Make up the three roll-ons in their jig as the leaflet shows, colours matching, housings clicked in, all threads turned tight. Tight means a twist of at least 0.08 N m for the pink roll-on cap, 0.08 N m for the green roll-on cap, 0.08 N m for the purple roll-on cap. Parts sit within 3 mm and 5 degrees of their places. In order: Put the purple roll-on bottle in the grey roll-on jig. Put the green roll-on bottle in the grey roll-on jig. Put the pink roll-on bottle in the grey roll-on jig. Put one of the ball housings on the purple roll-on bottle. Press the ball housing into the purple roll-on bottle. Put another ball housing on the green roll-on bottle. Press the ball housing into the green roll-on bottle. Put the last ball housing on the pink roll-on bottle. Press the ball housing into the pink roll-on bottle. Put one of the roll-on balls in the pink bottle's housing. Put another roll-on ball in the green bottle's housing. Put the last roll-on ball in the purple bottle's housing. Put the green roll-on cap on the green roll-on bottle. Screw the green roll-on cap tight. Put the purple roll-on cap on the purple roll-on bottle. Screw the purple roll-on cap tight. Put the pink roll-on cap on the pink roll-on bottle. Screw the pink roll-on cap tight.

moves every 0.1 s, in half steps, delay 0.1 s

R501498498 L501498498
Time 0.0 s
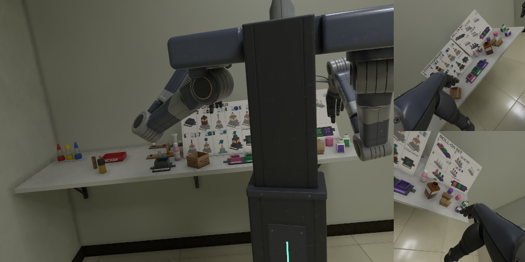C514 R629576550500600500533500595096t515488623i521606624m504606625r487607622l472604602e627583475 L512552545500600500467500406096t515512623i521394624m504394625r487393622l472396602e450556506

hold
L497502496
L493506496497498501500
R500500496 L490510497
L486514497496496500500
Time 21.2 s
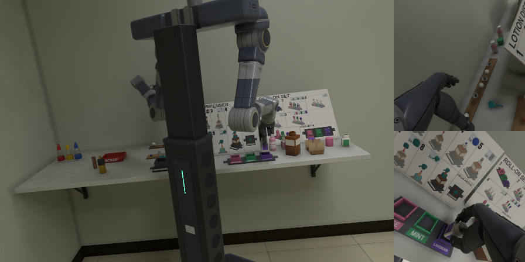C514 R570613608499600499506501600031t517523625i524568626m506568625r490543556l478542551e534560515 L434578695500600500441500419096t515512623i521394624m504394625r487393622l472396602e447562617

R501500498
R502500497t501521494
R502500497
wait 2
R501510498500496500500
R501522498499492502500
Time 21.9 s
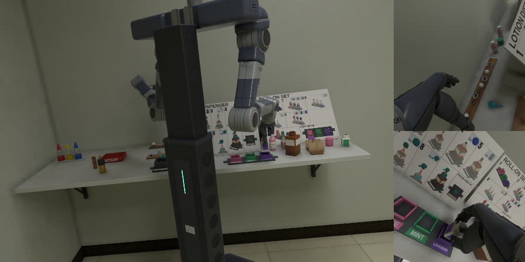C514 R571614608499600499506501600031t517523624i524568626m506569625r490543556l478542551e534560516 L434578695500600500441500419096t515512623i521394624m504394625r487393622l472396602e447562617

R501528498
R501530498500498500500
R501526498t500520494m500492497
R501520498
R499512497
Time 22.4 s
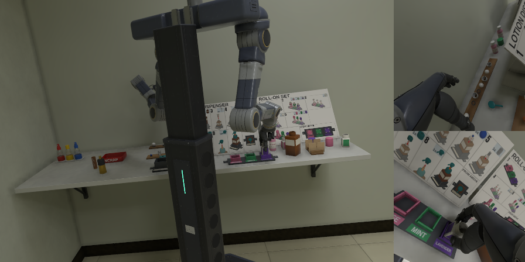C514 R571621608498600498502502600031t516523624i524568626m506569625r490543556l478542551e536561517 L434578695500600500441500419096t515512623i521394624m504394625r487393622l472396602e447562617

hold
hold
hold
R502500497500498500500t500510498i499494499m500496499
R502500497500496500500t499500500i500499500m500499500
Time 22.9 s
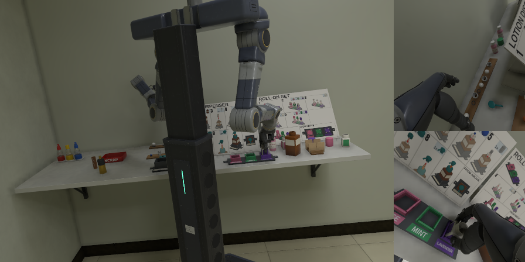C514 R570622608498600498502502600031t516522624i524568626m506569625r490543556l478542551e536561517 L434578695500600500441500419096t515512623i521394624m504394625r487393622l472396602e447562617

Rt500498500i500501500m500501500
Rt500498500i500503500m500503500
Rt500497500i500504500m500504500
R501496498t499493500i500510500m500508500r500499502l500499501
R501474498500502500500t499495500m500507500r501496503l501498505
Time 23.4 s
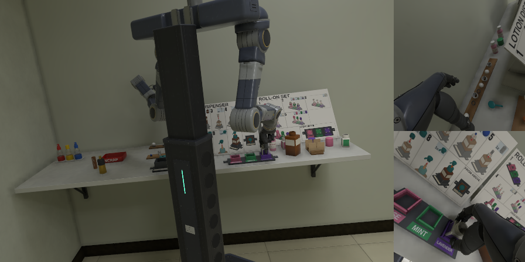C514 R571622608498600498501502600039t516519624i524572626m506572625r490543556l478542551e536561517 L434578695500600500441500419096t515512623i521394624m504394625r487393622l472396602e447562617

R501452498500504500500i500505499r500499505l500499503
R501446498r500499503l501499506
R507448499t500497500i500502500m500504500r500501505l501499504
R526454503501502498500i500503500
R550458505500504496500l500500502
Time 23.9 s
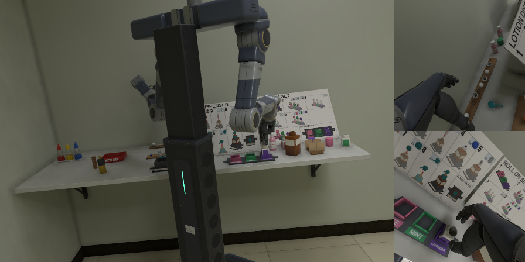C514 R572610609499600498503502600052t515513624i524580626m506580625r490541563l479539558e536561517 L434578695500600500441500419096t515512623i521394624m504394625r487393622l472396602e447562617

R573460508498504495500r500500502
R594458511499506493500l500500501
R607458509499508493500
R612462507499508493500r500499501
R613474506500508491500
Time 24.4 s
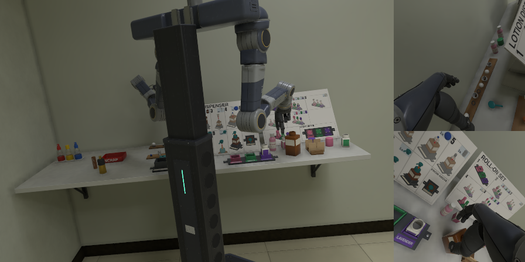C514 R596599612505600498509502600055t516512624i524582625m506582625r490541565l478539559e544566529 L434578695500600500441500419096t515512623i521394624m504394625r487393622l472396602e447562617

R616484505499510490500
R616496505499510490500
R617508508500508491500
R616518509500508491500
R614524508500508491500
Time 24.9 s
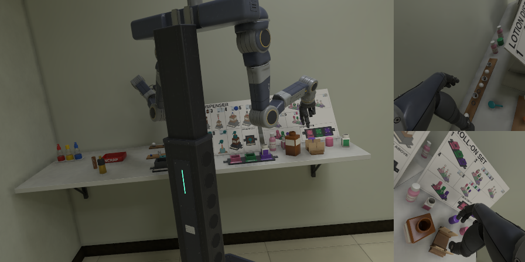C514 R625597614511599496516502599055t516512624i524582625m506582625r490540566l478539560e559566546 L434578695500600500441500419096t515512623i521394624m504394625r487393622l472396602e447562617

R614526508500510491500
R614528508500510491500
R610532508500508491500
R602534506499508490500
R589530504499508490500
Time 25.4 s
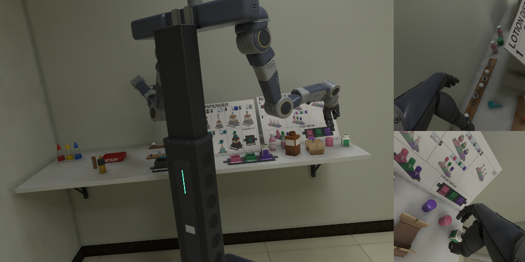C514 R660606618518598494525501597055t516512624i524582625m506582625r490540566l478539559e577560558 L434578695500600500441500419096t515512623i521394624m504394625r487393622l472396602e447562617

R571524503499506493500
R549516502501504494500
R531510501500502496500
R514506499
hold
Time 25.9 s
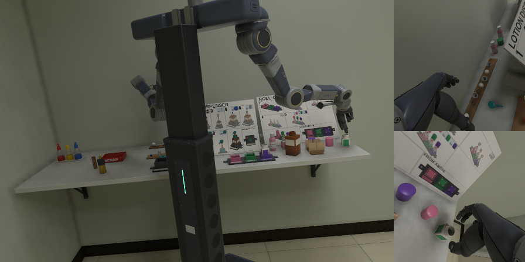C514 R676611619522597493529500596055t516512624i524582625m506582625r490540566l478539559e590553563 L434577695500600500441500419096t515512623i521394624m504394625r487393622l472396602e447562617

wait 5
R498498499
hold
R498500499
hold
R498502499
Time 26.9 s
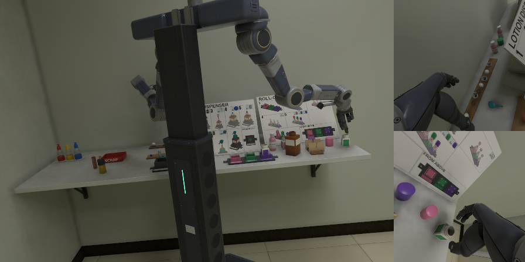C514 R675611619523597493529500596055t516512624i524582625m506582625r490540566l478539559e590552564 L434578695500600500441500419096t515512623i521394624m504394625r487393622l472396602e447562617

R498514499501502498500
R498530499
R499542497500502500500
R499544497t499505500i500496500m500496500
R499538497i500495500m500495500
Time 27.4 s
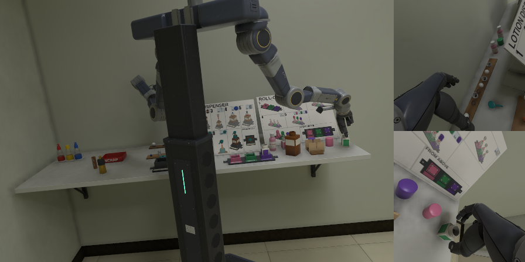C514 R675617619523597493530500595055t516512624i524582625m506582625r490540566l478539559e591552564 L434578695500600500441500419096t515512623i521394624m504394625r487393622l472396602e447562617

R499530497t500505500i500495500m500495500
R498516499t500504500i500495500m500495500
R498504499t500504500i500495500m500495500
Rt500504500i500495500m500495500
Rt500504500i500495500m500495500
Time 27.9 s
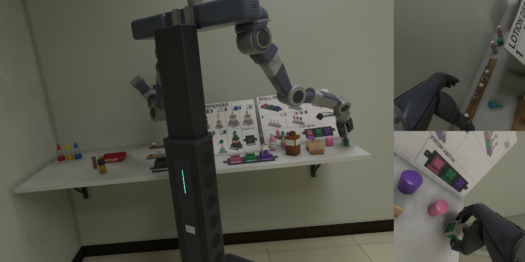C514 R675624619523597493530500595041t515518624i524574625m506574625r490540566l478539559e593551564 L434577695500600500441500419096t515512623i521394624m504394625r487393622l472396602e447562617

Rt500504500i500495500m500495500
Rt500504500i500495500m500495500
Rt500501500i499499500m500499500
Rt501509498i499497499m500497499r500500499l501500499
Rt501517496i499494498m500494497r500500497l501500497
